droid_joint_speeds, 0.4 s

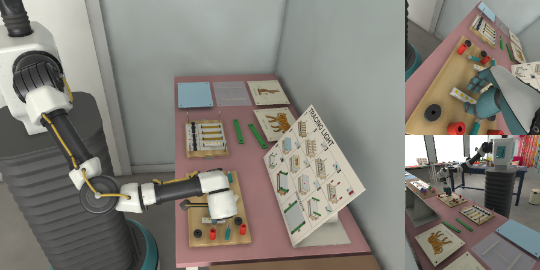R joints 13 47 75 83 -84 -77, 409 -449 41, 1 3 -100, 42 91 3, 26, tips 15 26 125, 24 67 125, 6 68 125, -10 40 66, -21 39 60. Torso joints 448. Base. Camera 105 -1029 906, 32 71 -62, 91 -41 1

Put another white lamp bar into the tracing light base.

[0.01, -0.05, -0.06, -0.07, 0.02, -0.05, 0.72, 0.000, 0.000, 0.000, 0.000, 0.000, 0.000, 0.000, 0.000, 0.000, 0.000, 0.000, 0.000, 0.000, 0.000, 0.000, 0.000, 0.000, 0.000, 0.000]
